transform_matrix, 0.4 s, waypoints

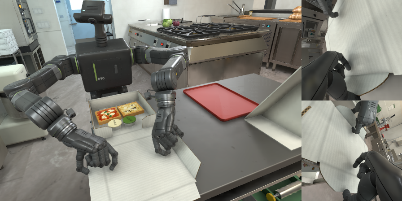R 741 -129 858, 35 1 -94, 32 94 13, 39, tips 15 10 115, 15 84 116, 6 44 74, -10 40 66, -21 39 60. L 742 111 859, 33 41 -85, -49 85 22, 26, tips 16 -17 113, 16 -72 110, 6 -44 64, -10 -41 57, -22 -41 52. Base. Camera 1168 -99 1279, -85 28 -46, 34 94 -6
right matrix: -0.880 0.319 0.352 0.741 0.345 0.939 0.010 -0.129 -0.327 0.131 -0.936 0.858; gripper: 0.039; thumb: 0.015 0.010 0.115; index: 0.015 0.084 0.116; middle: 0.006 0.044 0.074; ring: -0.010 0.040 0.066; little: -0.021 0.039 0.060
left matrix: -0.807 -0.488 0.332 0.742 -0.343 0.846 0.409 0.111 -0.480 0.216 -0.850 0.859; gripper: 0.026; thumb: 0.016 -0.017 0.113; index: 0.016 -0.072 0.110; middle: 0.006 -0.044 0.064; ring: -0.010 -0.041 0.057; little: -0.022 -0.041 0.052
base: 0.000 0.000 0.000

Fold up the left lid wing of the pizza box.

right matrix: -0.879 0.320 0.353 0.741 0.346 0.938 0.012 -0.128 -0.327 0.133 -0.936 0.858; thumb: 0.016 0.010 0.115; middle: 0.006 0.044 0.075
left matrix: -0.814 -0.486 0.317 0.741 -0.321 0.832 0.453 0.094 -0.484 0.267 -0.833 0.860; gripper: 0.009; thumb: 0.016 -0.023 0.106; index: 0.017 -0.072 0.107; middle: 0.006 -0.045 0.064; ring: -0.010 -0.044 0.056; little: -0.021 -0.041 0.051
